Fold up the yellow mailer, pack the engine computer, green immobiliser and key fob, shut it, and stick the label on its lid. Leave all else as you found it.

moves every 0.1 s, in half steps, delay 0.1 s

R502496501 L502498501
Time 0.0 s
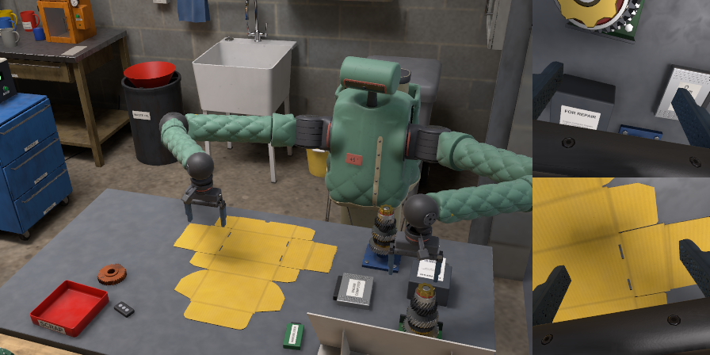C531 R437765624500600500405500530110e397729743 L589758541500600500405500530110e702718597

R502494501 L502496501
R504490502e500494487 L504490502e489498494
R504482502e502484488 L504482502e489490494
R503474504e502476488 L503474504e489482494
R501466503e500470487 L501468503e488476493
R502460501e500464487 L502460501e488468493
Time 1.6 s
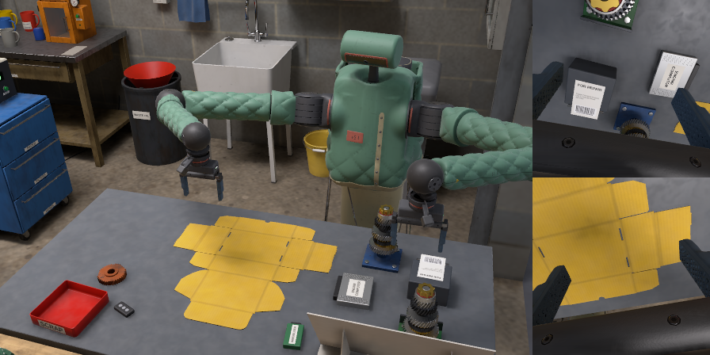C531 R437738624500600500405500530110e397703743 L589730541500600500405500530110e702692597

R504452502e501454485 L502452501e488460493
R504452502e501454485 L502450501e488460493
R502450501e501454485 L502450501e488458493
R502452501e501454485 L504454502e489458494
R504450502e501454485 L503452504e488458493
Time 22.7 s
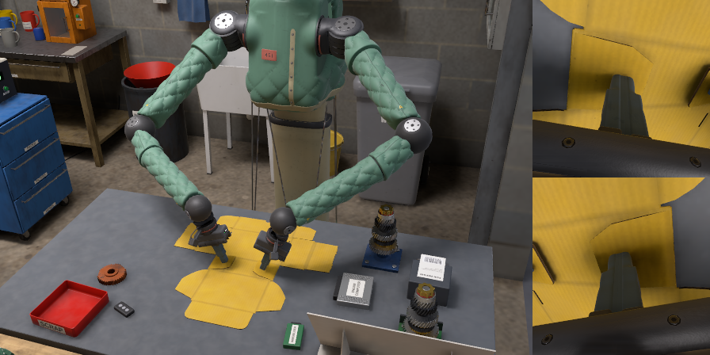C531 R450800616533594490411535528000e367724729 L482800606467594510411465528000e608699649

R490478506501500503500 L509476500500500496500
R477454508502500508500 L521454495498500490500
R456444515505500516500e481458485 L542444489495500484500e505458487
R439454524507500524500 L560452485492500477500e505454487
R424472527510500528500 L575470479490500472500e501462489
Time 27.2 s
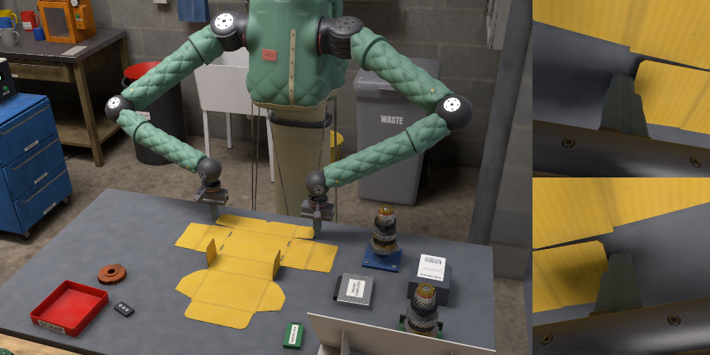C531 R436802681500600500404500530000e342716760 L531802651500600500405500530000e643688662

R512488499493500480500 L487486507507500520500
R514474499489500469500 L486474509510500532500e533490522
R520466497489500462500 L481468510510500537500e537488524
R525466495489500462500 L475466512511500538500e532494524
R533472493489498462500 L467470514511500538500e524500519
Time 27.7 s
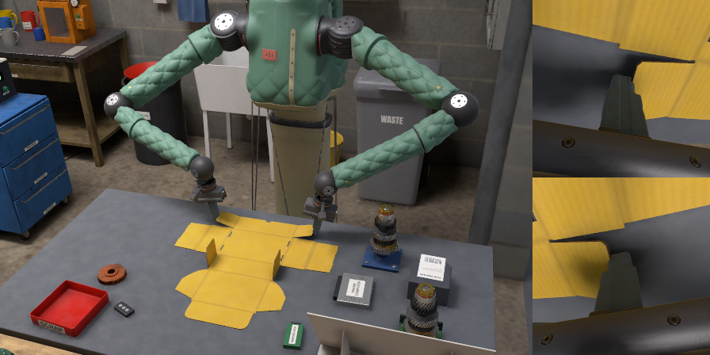C531 R438799680520598493407521529000e338715768 L529799652481598506407480529000e650686667

R542474489489498462500 L458472514511500538500
R499502497500500500510 L499500497500500500500
R492498498500500500505 L503498495
L503494499
hold
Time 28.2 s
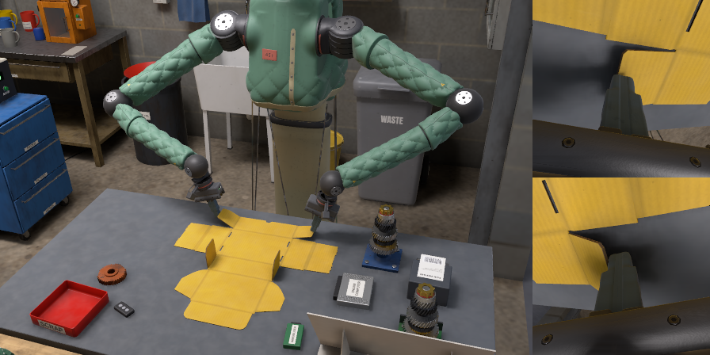C531 R439796679530595491409531529004e336715771 L527796652471595510409469528000e653686670

hold
R489494508503500511500 L495456509501502503500
R481494510508500523500 L487420516506504506500
R478490511510500528500 L480412528511510513500
R481488510508500527500 L475434543517514518500
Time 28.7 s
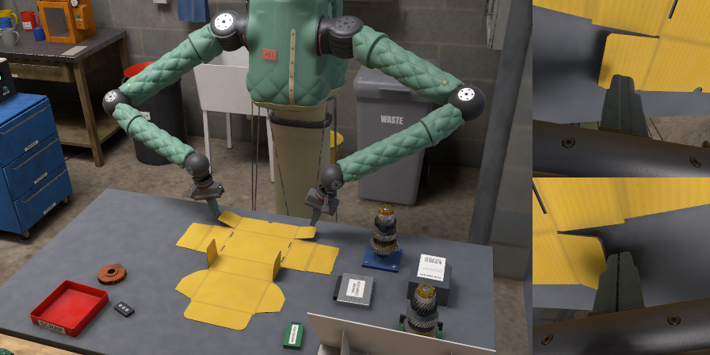C531 R437796680522597493407523529000e337714770 L526788653469594512410467529000e656683671

R485480508508500527500 L474446549520518522500e502494501
R490476506508500527500 L474452552522518523500e500498500
R496482503506500519500 L475456550522518523500e498502499
R499492502 L476458549522518523500
L474454548521518525500
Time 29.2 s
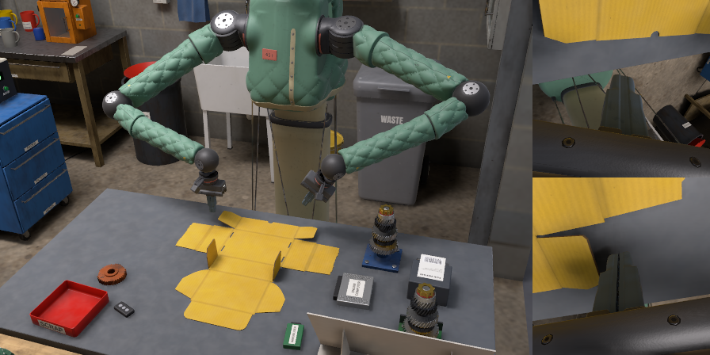C531 R434792681500600500405500530000e339712761 L520774665455583533423445534000e659680673

R498498504 L475452550521518525500
L477454551522516523500
L478456549522516523500
L476456549522518523500
L477454547522518523500
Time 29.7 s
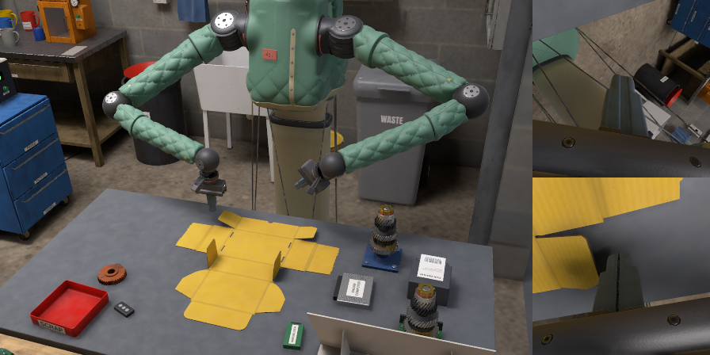C531 R434791681500600500405500530000e339712761 L515764676447567552440427533000e659684675

L479454548522518523500
L480456546520518522500e481524490
L487472529513510514500
hold
L500496504
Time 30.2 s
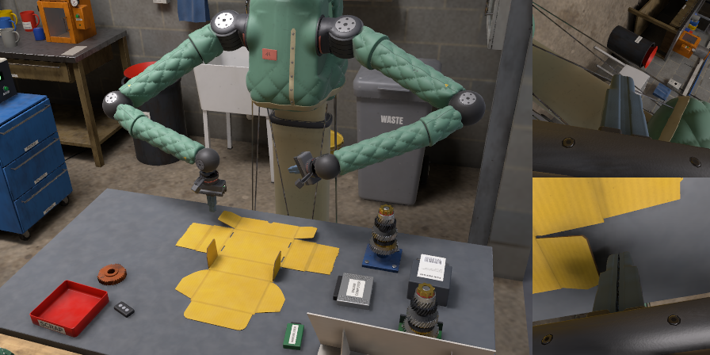C531 R434791681500600500405500530000e339712761 L509753687445544571462411526000e656689674

hold
hold
hold
L499500502
R499500502 L499502502
hold
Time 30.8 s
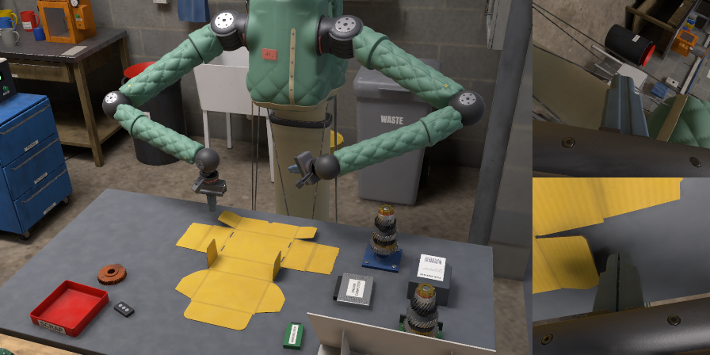C531 R434792681500600500405500530000e339712761 L509752687445543572463411525000e656690674

hold
hold
L509516484490494490500
L522534464481488481500
L527538453478486477500
L530540453477484474500
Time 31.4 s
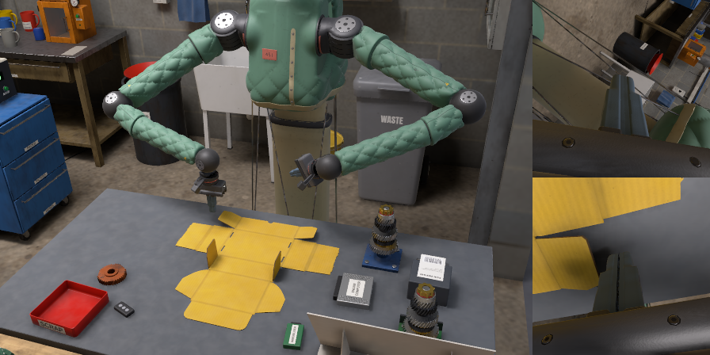C531 R434792681500600500405500530000e339712761 L511756684445551566456415529000e658688674

L527540453477484474500
L527540453477484474500
L529538454477486474500e495478488
L530538453475486475500
L530538453475484475500
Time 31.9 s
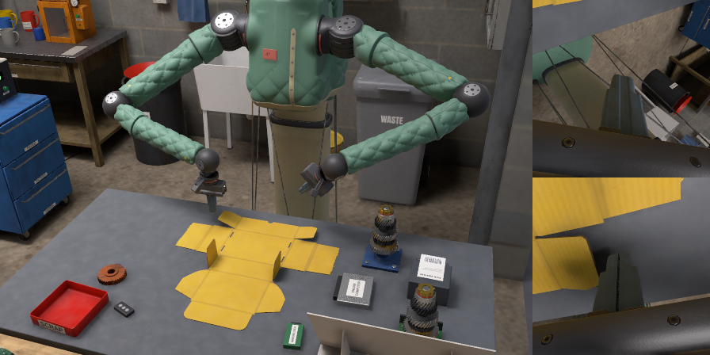C531 R434792681500600500405500530000e339712761 L518767672451572549436432535000e660682674

L530540453477484474500
L530538453477484474500
L531536451477484474500
L532536454477484474500
R501500503499500497500 L531540455477486476500
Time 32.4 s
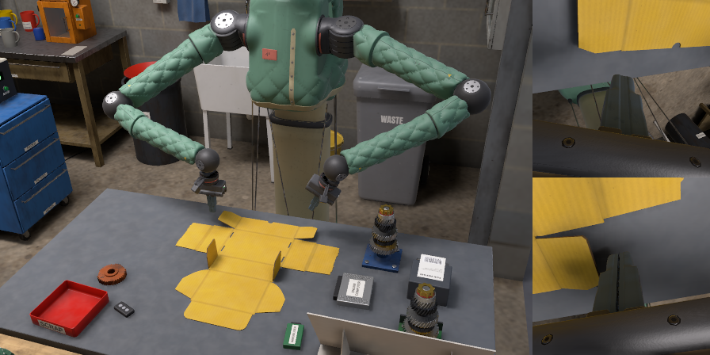C531 R434792681500600500405500530000e339712761 L527778657466591524416459536000e659679673

R506508501496502486500 L526552460479488480500e475510480
R512516499491502475500 L520564467485490485500e471516478
R513520498489504469500 L509568484492494494500
R514520496489504469500 L499566497497498501500
R515518497493502476500 L493550505502500505500
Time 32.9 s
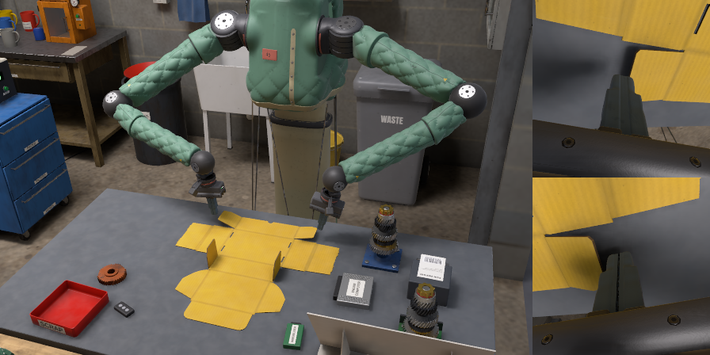C531 R436795681514599495406515531000e338714767 L534793648478597508408477532000e655682670

R515514497494500486500 L488526505502500508500
R515510497495500488500 L486510506503500511500
R515504497495500488500 L486498506502498513500
R513494498494500486500 L486484509504500514500
R514486499494500486500 L484476509504500514500
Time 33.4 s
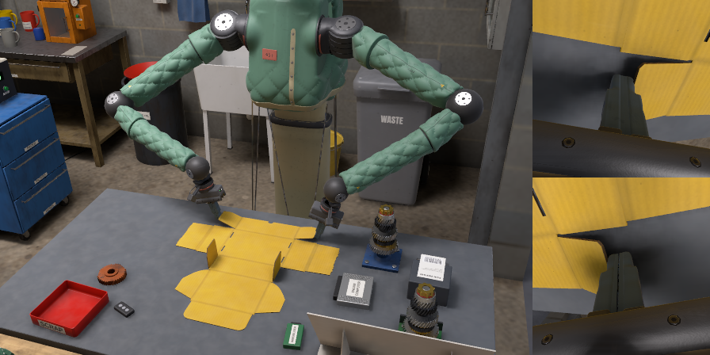C531 R440799679530595490410531531000e337717772 L531801648471595510410469531000e654686670

R517484498494500486500 L481474510506500514500
R521482495496500486500 L477476513506500514500
R519482494495500488500e501500494 L476476510504500514500
R522480493497500489500 L472476510503500511500e490498490
R541480488496500491500 L456476519503500511500
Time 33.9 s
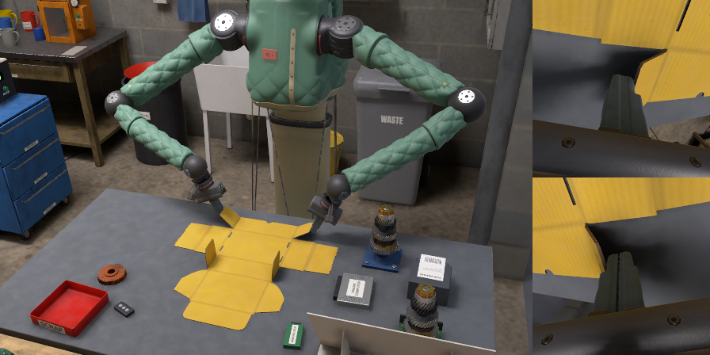C531 R444795678541590486415543529000e337717774 L526795650459590514414457529000e656686672

R562482481498500492500 L437478525502502508500
R573486478499500497500 L427486531499500502500
R569492478502500505500 L429492526498500495500
R563506479503500511500 L435508524497500489500e427524454
R555524482505500512500 L443524522496500486500e426526456
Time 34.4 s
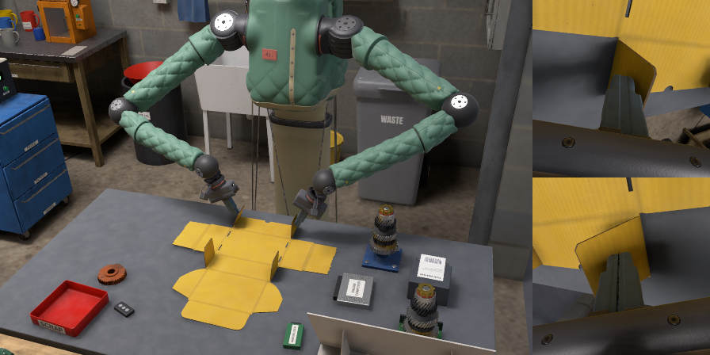C531 R457792674545588485416547529000e343722765 L513792655456588514416453529000e648689666

R542536489504500514500 L457536518495500488500e433526464
R531538494502500513500 L469540515495500488500e442528473
R514528499502500510500 L486528509496500491500
R506516501502500505500 L494516508497500494500
R501506503501500503500
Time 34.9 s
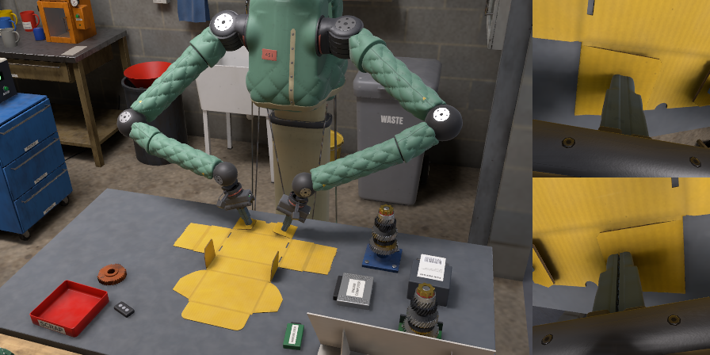C531 R469800669534593489412536530000e353729753 L501800659466593511412464530000e634695659

R498502504 L501496503499500497500
R490480506503500504500e495486488 L510476498500500496500
R478458511502500508500e486472488 L522452493498500492500
R457446516505500516500e479460489 L541444488495500484500
R439454524508500523500e477458492 L559454484492500477500
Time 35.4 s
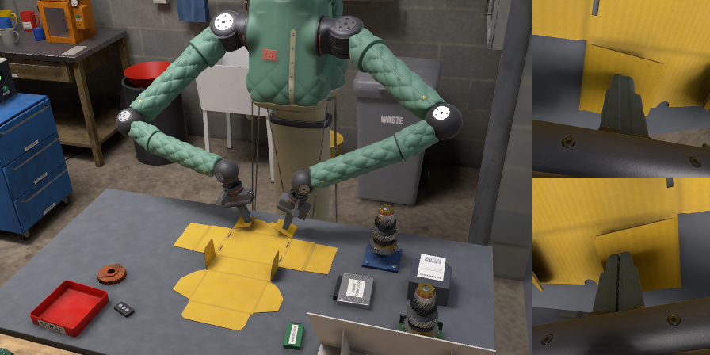C531 R468798670531595490410532530000e352726751 L502798658469595510410468531000e635692658

R426470528510500528500e478460495 L573472478490500472500
R422482531509500530500e480462496 L576482473492500468500
R448460533501500532500 L549458472502502467500
R480432528490502531500 L516434475512502470500
R499446520490502519500 L499444486510500481500
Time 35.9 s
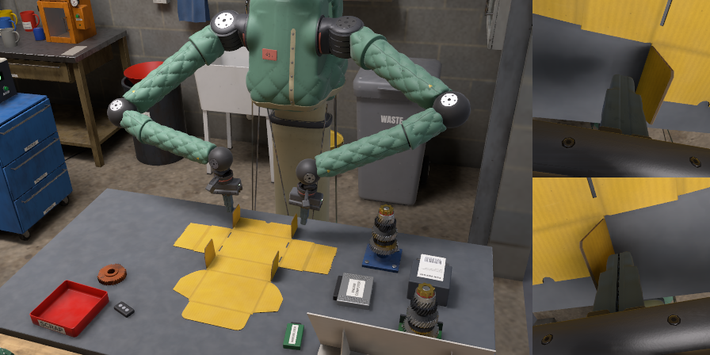C531 R451787677506600495405507532000e345715751 L520787652494600505406493532000e638682658

L497478496505500491500
R500496504499500502500
L499496502
hold
hold
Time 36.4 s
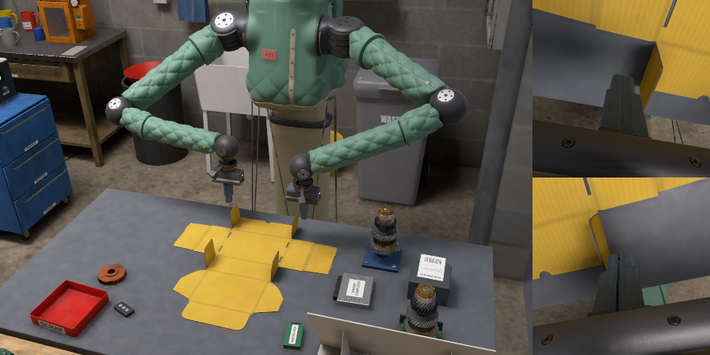C531 R451780679497599490405500532000e345713749 L520780649503599510405500532000e635678655

hold
R502498496484500505536 L479498468514500496536
R502500492470500509500 L457496432528500490500e416504457
R501500489464498512500 L444494411534500487500e395506450
R498500490464498512500 L444496413534500487500e389516457
R503498490461500513500 L448496415533500488500e387522462
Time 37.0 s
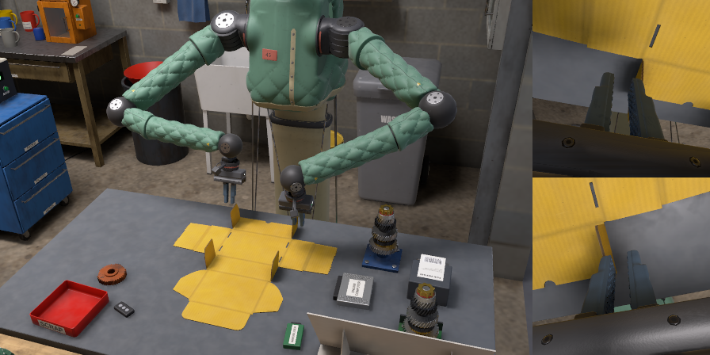C531 R451781677491596474405500532025e345715751 L513780637509596526405500532027e622679648

R504496493461500513500 L451494417533500488500e379528467
R506494494461500513500 L451492417533498488500e370530471
R506494494461500513500 L451494417533498488500
R505496491462500511500e511520501 L454506425528500490500
R505496491464500512500 L463520437520500493500
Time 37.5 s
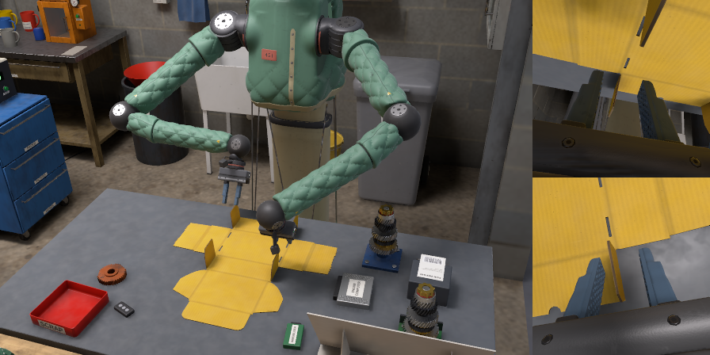C531 R452780674481580443405500532036e347721753 L500780614518581555405500531036e593684640

R506494492463500514500 L477538458510500494500
R506492494461500513500 L486548475
R506492494461498513500e512518502 L492554485
R507492495463498514500e515516497 L495550488
R508494493461500513500e516520495 L498532492500502500500
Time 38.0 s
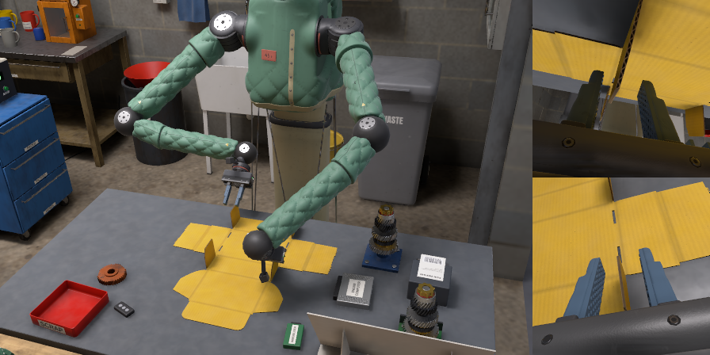C531 R453780672474554420405500531036e350727755 L493789603521574564405500531036e572694640

R506502492464500512500e520524497 L501512498
R506520494472500510500e520524497
R505540496483500507500e520524497
R505552496492500502500e520524497
R505552496e518520496
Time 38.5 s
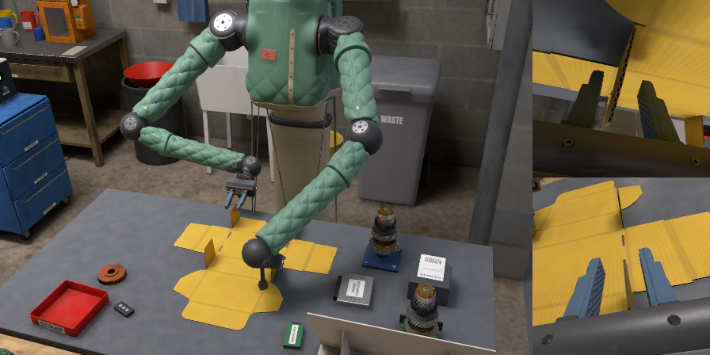C531 R454784670470527409405500531036e355733755 L492794602521574564405500532036e568697641

R502532496
R500510500
hold
hold
hold
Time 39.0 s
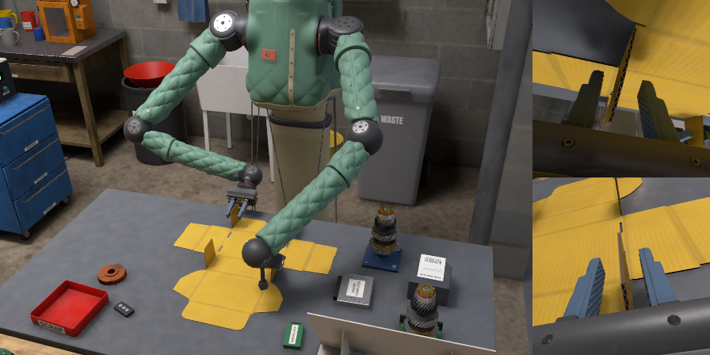C531 R454791669470526408405500531036e358736755 L492794602521574563405500532036e568697641

hold
R503496499 L504496502
L504494500
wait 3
R502498501500500500464 L501498503500500500464
hold
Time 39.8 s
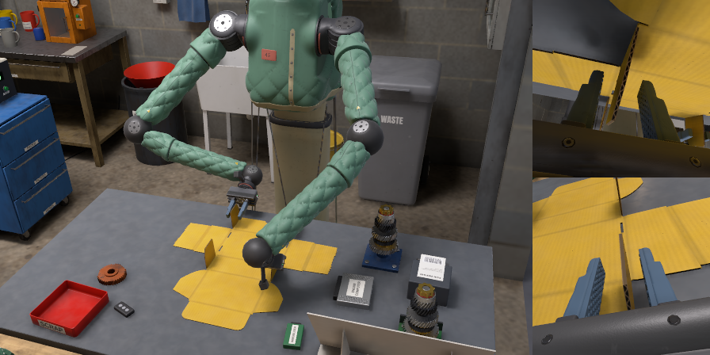C531 R454791669470526408405500531036e358736755 L493794601521574563405500532036e568696641

hold
hold
hold
hold
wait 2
R500496496514498494500 L502492508486500506500
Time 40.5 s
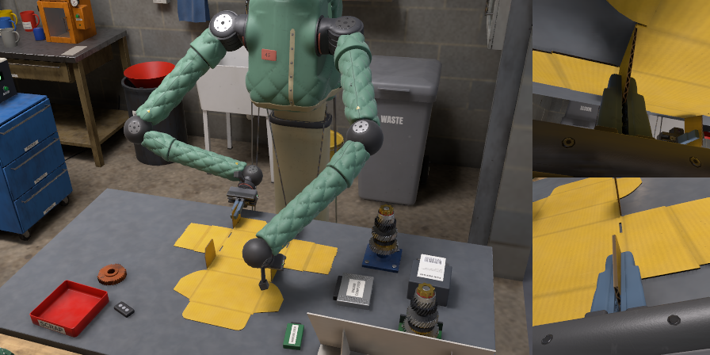C531 R454791669470527409405500532003e358736754 L493794601522574563405500532002e568696641

R498494490531498489500 L505488512472500510500e548474494
R497494485539500487500 L508488515464500512500e563466493
R497496485539500487500e485466478 L506488514466500513500
R497496485537500486500e487466477 L506490514468500512500
R497498485537500486500e490466476 L505490516467500512500
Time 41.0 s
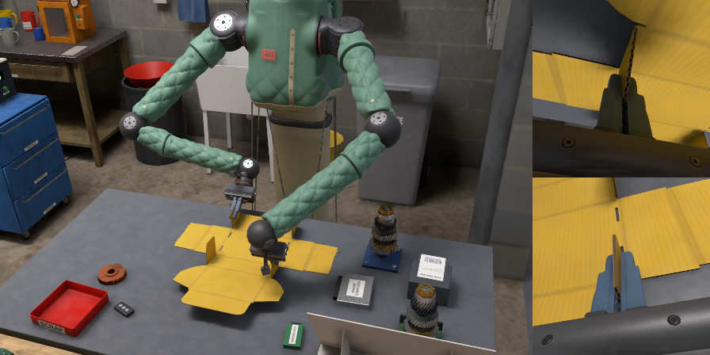C531 R453791666473551418405500531003e354730753 L493792604515588544405501531003e583689640

R495500484539502487500 L504490518466502513500
R495500484539502487500 L504490518467502514500
R496502482537502486500 L506492519468502512500
R496504482537502486500e500472470 L506494519468502512500
R495504484539502487500e503472465 L505496521468502512500
